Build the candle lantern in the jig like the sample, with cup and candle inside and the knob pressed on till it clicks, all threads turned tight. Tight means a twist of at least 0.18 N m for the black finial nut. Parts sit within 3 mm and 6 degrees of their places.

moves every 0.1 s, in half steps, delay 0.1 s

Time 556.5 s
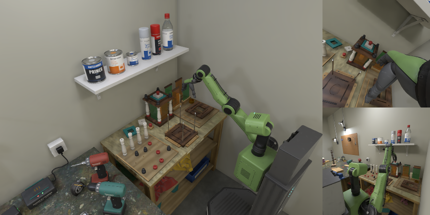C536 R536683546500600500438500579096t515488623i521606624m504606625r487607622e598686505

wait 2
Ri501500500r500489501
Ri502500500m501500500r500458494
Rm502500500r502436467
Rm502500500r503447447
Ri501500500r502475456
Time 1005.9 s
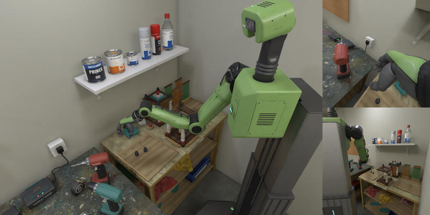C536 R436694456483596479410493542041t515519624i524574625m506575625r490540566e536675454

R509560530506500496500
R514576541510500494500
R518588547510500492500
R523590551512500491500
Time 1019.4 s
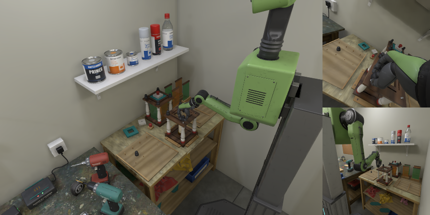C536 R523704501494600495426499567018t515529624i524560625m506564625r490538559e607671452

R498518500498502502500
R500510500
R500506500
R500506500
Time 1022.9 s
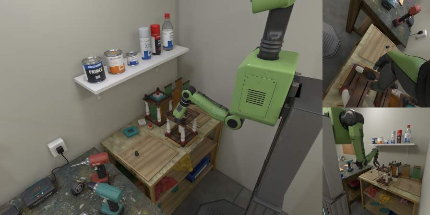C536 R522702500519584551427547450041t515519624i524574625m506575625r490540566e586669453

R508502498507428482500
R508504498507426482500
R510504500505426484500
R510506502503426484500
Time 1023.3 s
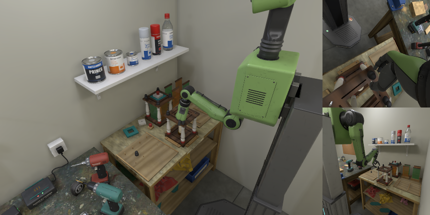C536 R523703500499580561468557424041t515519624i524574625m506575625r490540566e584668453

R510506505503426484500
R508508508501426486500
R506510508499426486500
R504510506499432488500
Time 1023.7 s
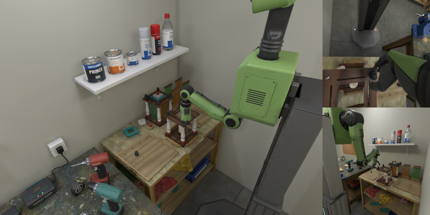C536 R524704500476580556518560422041t515519624i524574625m506575625r490540566e584668455

R502506506498442490500
R502504506498460494500
R500502504500482496500
hold
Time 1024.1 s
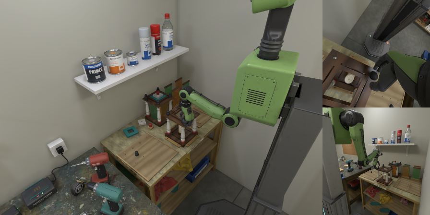C536 R524706501461583541553556437041t515519624i524574625m506575625r490540566e584668457

R500500500500500500500
hold
Rt500504500i500495500m500496500
hold
Rm500496500
Rt500503500i500496500m500496500
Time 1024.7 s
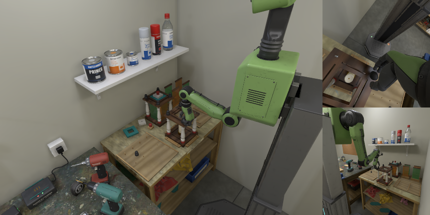C536 R524706501461583541553556437035t515521624i524571625m506572625r490540566e584668457

Rt500503500i500496500m500496500
Ri500496500m500496500
Rt500503500i500495500m500496500
Rt500503500i500501500m500496500
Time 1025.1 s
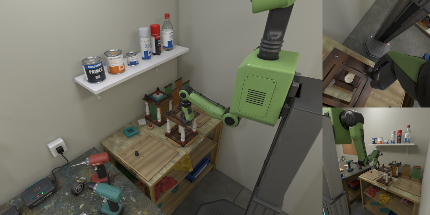C536 R524706501461583541553556437026t515525624i524566626m506567625r490540566e584668457

Rm500501500
Rt501506499i499496499m500497499
Rt501513497i499491498m500493497r500500497
Rt501510498i499493499m500493498
R498500498500518500500t501511497i499494498m500492497r500500497
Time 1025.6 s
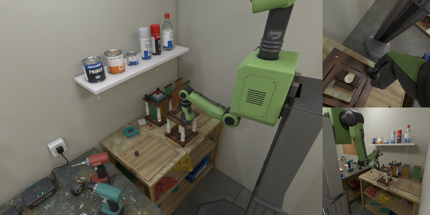C536 R524706501461583540554556437024t515527624i524565625m506567625r490540564e584668457

R494500498498550498500t501513496r500500497
R490500497498582496500t501515496i499493498m500491497r500500497
R486500497498604496500t502516496
R486500499500614496500t502518495i499492498m499490496r500500497
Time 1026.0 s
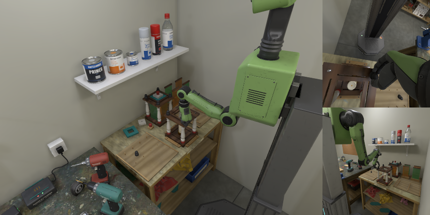C536 R523706501483584551524554419023t515527624i524564625m506567625r490540561e581667458

R486500501502616498500m499489496
R486500505504618498500r500501497
R488500507504618500500
R490500508504618500500
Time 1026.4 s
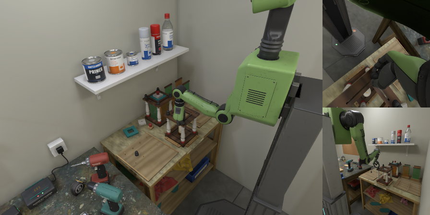C536 R522706501529583547457555429022t515527624i524563625m506567625r490541558e576665460

R493500512504618500500t502519494r500501499
R495500514504618500500
R499500514504618500500
R503500514504616500500t503519494i498494498m500490496r500502499
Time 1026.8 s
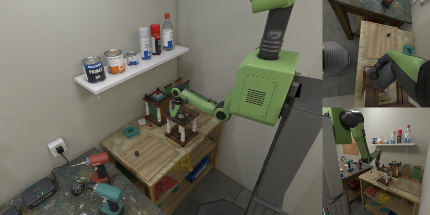C536 R522706501556583505417556496022t514527624i524562625m506567625r490542556e575664466

R505500516502618500500
R509500514502618502500
R513500511502618502500
R514500509502618502500
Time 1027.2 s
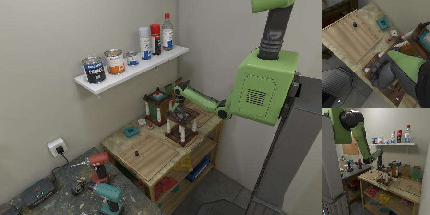C536 R522706502539584463442554561022t514528624i523563625m506567625r490543555e579665469

R514500507500618500500
R516500503500618500500
R516500501500618502500
R516500497498618502500
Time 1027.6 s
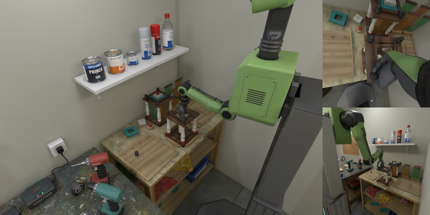C536 R523706503502585447498553585022t514528624i524563625m506567625r490544555e583666469

R514500493498616502500
R512500491496616502500
R509502490496618502500
R507500486496618502500
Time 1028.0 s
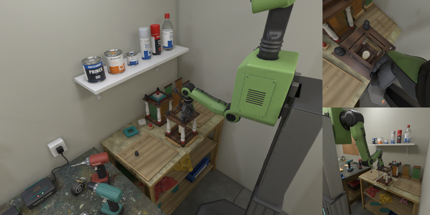C536 R524706503460584463561555558022t515528624i524563625m506567625r490544555e588668466

R505500484496618504500
R501500484496610504500
R497500486496598504500
R495500488498570504500
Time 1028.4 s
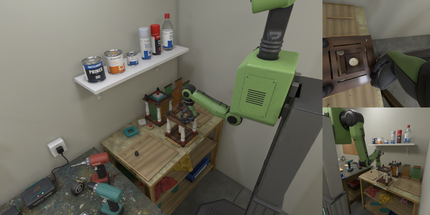C536 R525706502443582503582557495022t515527624i523563625m506567625r490544555e589669461

R496500494498534502500
R496500496
R496500498500500502500
hold
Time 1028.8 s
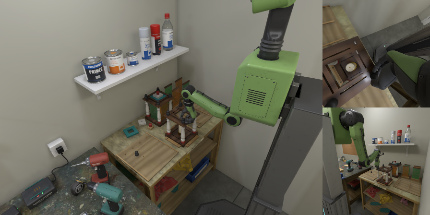C536 R525706502446582516579557475022t515527624i523563625m506567625r490544555e587669460

Rt501510497i500497499m500495498
Rt500499500i500499500m500499500
Rt500498500i500501500m500501500
Rt500497500i500503500m500503500
Rt500497500i500504500m500504500
Rt500495500i500507500m500506500r500499502
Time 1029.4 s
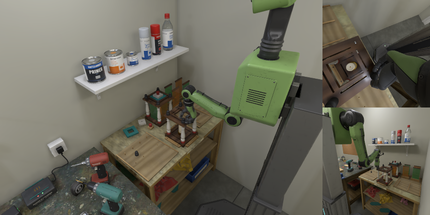C536 R524706502445582516578557476028t515524624i524566625m506569625r490544555e587669459

Ri500508500m500503500r500499505
Rr500499505
R502500500500482500500i500503501m501500501r500499505
R500500506502450498500i500500501r500499505
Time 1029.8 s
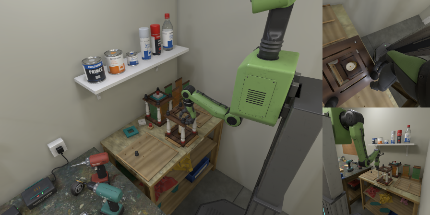C536 R524706501444582515578558477037t515521624i524573625m506573625r490542560e587669459

R500500510502418498500r500499504
R499500512502396496500i500499500r500499504
R497500512502386496500r500499502
R493498512502384496500
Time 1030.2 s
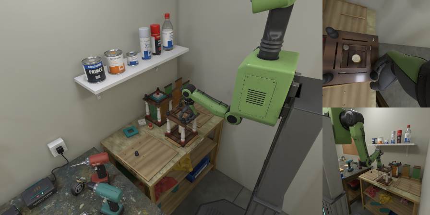C536 R524706502448583481578556528037t515520624i524573626m507573626r490541565e589668462

R491498510502384498500
R488500507502382498500
R488500505502382498500
R488500503500382498500
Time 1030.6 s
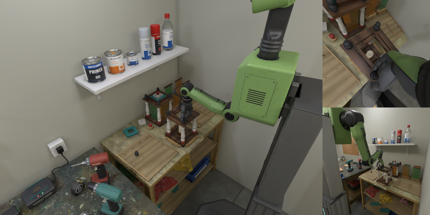C536 R523706503480584450531554578037t515520624i524573626m507573626r490540566e587667467

R486498499500382498500
R488500495500382498500
R488500493500384498500
R490500491498384496500
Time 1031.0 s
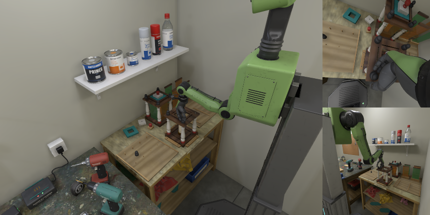C536 R523706503527584453463554575037t515520624i524573626m507573626r490540566e582665470

R491498488498382498500
R493500488498382498500
R495500486498382498500
R499500486498382498500
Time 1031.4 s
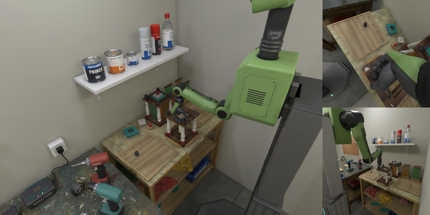C536 R522706502555583489420556521037t515520624i524573626m507573626r490540566e576664468

R503500486498384498500
R505500486496384500500
R507500488496382500500
R510500492496382500500
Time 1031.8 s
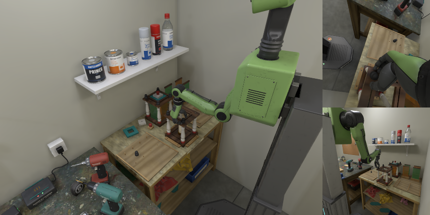C536 R522706501546583532432556453037t515520624i524573626m507573626r490540566e575664464

R512500493498382502500
R512500495498382502500
R512500499498384502500
R514500503500384502500
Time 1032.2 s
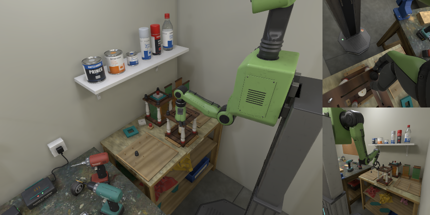C536 R523706500499584554499554416037t515520624i524573626m507573626r490540566e578666458

R512500505502390504500
R510500505502402504500
R508500506502430502500
R504500504502466502500
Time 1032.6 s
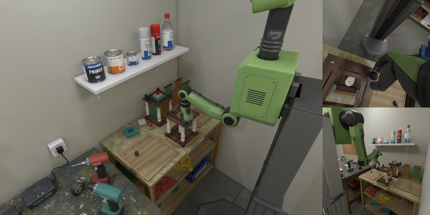C536 R524706501465583543548556432037t515520624i524573626m507573626r490540566e583668457

hold
hold
hold
hold
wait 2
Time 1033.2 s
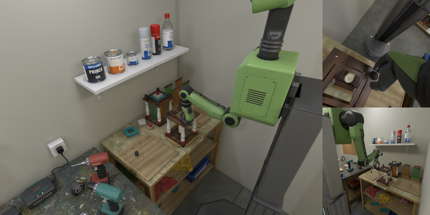C536 R524706501461582541553556437037t515520624i524573626m507573626r490540566e584668457

R500500502
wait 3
Rt500504501i500494500m500494500
hold
Ri500494500m500494500
Rt500505500i500494500m500499500
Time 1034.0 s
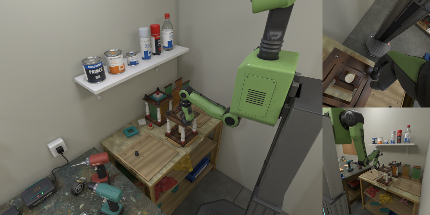C536 R524706501461582541553556437030t515523625i524568626m507569626r490540566e584668457

R500500500t500506500i500494500
Rt500506499i500499499
Rt500502499i499497499m500498499
Rt501509497i499494498m500494498r500500499
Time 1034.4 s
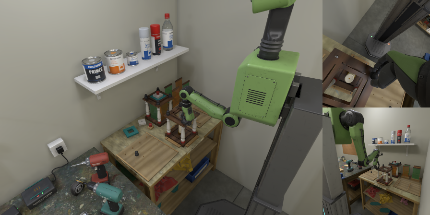C536 R524706501461582541553557437025t515527625i524565626m507568626r490540566e584668457

Rt502516496i498490498m499491497r500500497
hold
R498500500500518498500r500500497
R494500498498550496500t502516495m500491497r500500497
R490500497498582496500t502518494i499491497m500490496
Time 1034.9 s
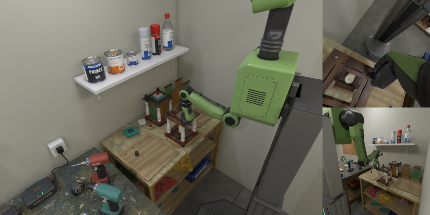C536 R524706501463583542551556434022t514528624i524563626m506567626r490540563e584668458

R486500497500602496500t503520494i499490497m500489496r500500497
R486500499502612498500t503521493r500500497
R484500501502618498500m500488496
R486500505504618500500r500501498
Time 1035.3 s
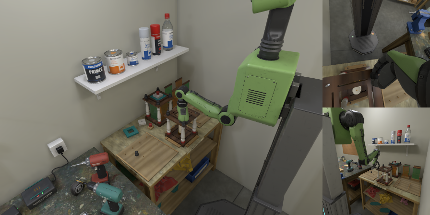C536 R523706501501584554499554416021t514529624i524562625m506567626r490540559e578666459

R486500509504618500500
R491500510504618500500
R493500512504618500500r500501499
R497500516504618500500
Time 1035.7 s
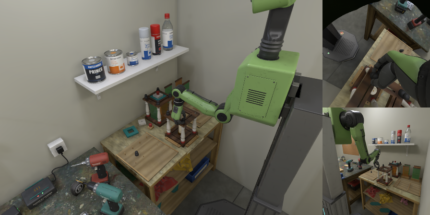C536 R522706501543583536437556446021t514528624i524562625m506567626r490541557e574665462

R499500516504618500500
R503500516504616500500r499501499
R507500518504616500500
R509500516502618500500
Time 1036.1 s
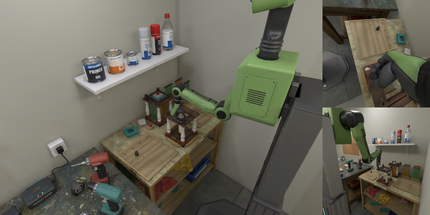C536 R522706502554583488420555522021t513528624i524561625m506567626r490543556e576664468

R513500515502618502500
R515500511502618502500
R516500509500618502500
R516500505500618500500
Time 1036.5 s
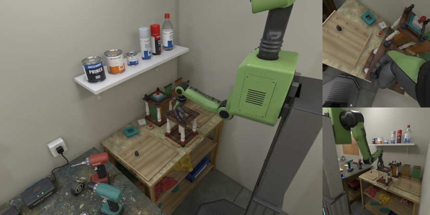C536 R522706503530585456455553572021t514529624i524562625m506567626r489543556e581665469

R516500503498618500500
R516500499498618502500
R516500495498616502500
R514500493498616502500
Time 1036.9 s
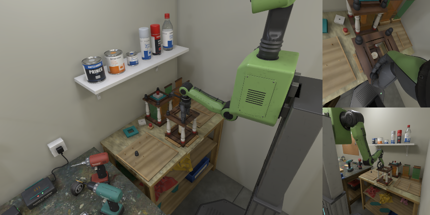C536 R523706503485584449524553581021t514528624i524562625m507567626r489543556e586667468

R509500490498618502500
R507500488496618502500
R503500486496618504500t504522493m499489495
R499500484498610506500
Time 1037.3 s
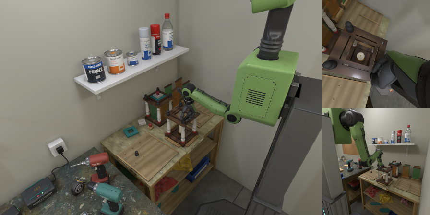C536 R525706503450584477576555535021t514528624i524561625m506566626r489543556e589668464

R497500486498598506500
R495500488498570504500
R496498492498534502500
hold
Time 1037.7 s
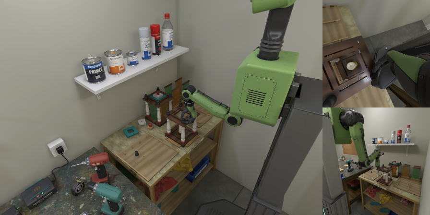C536 R525706502445582515579557477021t513527624i524560625m506566625r489543556e588669460

hold
Rt505517495i499495498m500492497
Rt502506499i499498499m500497499
Rt500499500i500501500m500501500
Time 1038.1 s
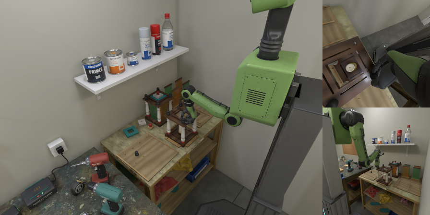C536 R525706502446582516579557475021t513527624i524561625m506566625r489543556e588669459

Rt500498500i500502500m500502500
Rt499497500i500503500m500504500
Rt500496500i500504500m500505500
Rt501495500i500511500m500505500r500498504
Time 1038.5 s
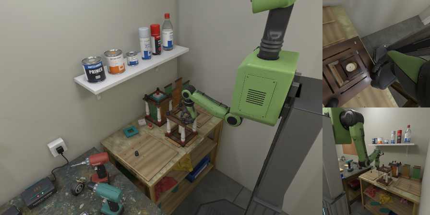C536 R525706502445582516578557476026t513525624i524563625m506568625r489543556e588669459

Ri500511500m500502500r500499505
Ri500507500m501501500r501499505
Ri500501500r501499506
R500500500500494500500t501500500
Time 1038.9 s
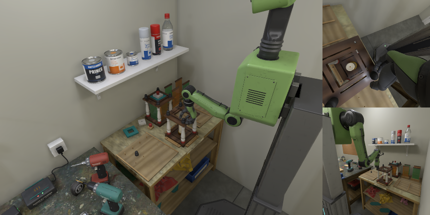C536 R524706502445582516578557476038t514521624i524574625m506573625r489542560e588669459

R500500504502466500500r500499504
R498500508502434498500
R499500512502406496500
R497500514502390496500
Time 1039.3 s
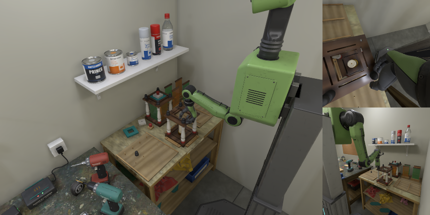C536 R524706502443582503582557496037t515520624i524573625m507573625r490540565e589669460

R495500512502384496500
R493498510502384498500
R490498508502384498500
R488500507502382498500
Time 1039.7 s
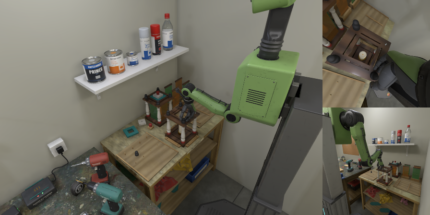C536 R524706503465584458554554564037t515520624i524573625m507573625r490540566e588667467

R486500503500382498500
R488500501500382496500
R488500497500382496500
R488500495500382498500
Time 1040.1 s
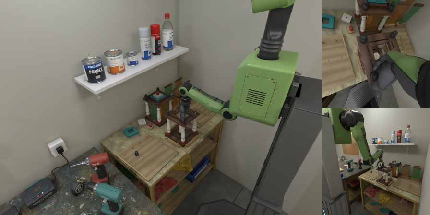C536 R523706503504584446497554584037t515520624i524573625m507573625r490540566e584666469

R488500491498382498500
R490498491498384498500
R493500488498384498500
R495500486498382498500
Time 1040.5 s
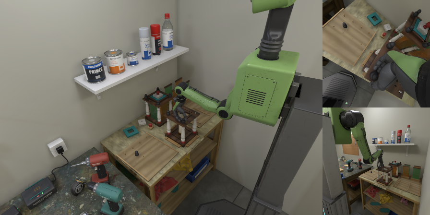C536 R522706503545583468436555553037t515520624i524573625m507573625r490540566e578664469

R497500486498382498500
R501500486498382498500
R503500486496382498500
R505500488496384500500
